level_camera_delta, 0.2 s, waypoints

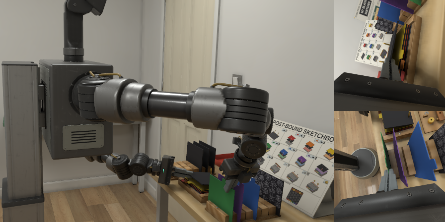R 215 429 1055, -22 87 45, 92 2 40, 1. L 110 491 1334, 98 13 -12, -14 99 -6, 3. Base. Camera 544, 1 17 99, 100 -3 0

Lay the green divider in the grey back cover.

R500496500500500500499 L500500500500500500497 B500500500
